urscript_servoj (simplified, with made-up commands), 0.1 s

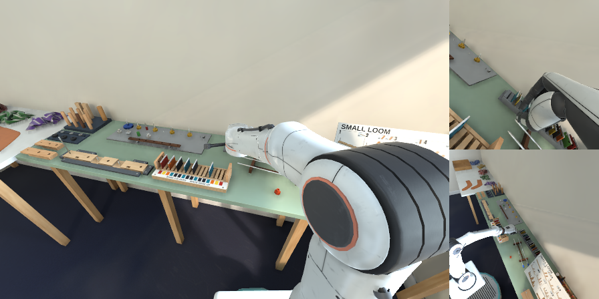R joints -14 5 118 -90 20 88, 700 98 117, 35 -8 -93, 93 -6 35, 0, tips 21 52 176, 23 82 178, 8 62 105, -14 57 94, -30 56 84. Torso joints 364. Camera 27 156 643, 78 -1 -62, -1 -100 0
servoj([-0.2404, 0.0857, 2.0535, -1.5781, 0.3476, 1.5341])
rq_move(255)
set_thumb([0.021, 0.052, 0.176])
set_index([0.023, 0.082, 0.178])
set_middle([0.008, 0.062, 0.105])
set_ring([-0.014, 0.057, 0.094])
set_little([-0.030, 0.056, 0.084])
set_torso([0.364])

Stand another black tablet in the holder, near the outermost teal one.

servoj([-0.2391, 0.1179, 2.0173, -1.5667, 0.4702, 1.5696])
set_index([0.022, 0.081, 0.178])
set_ring([-0.014, 0.057, 0.093])
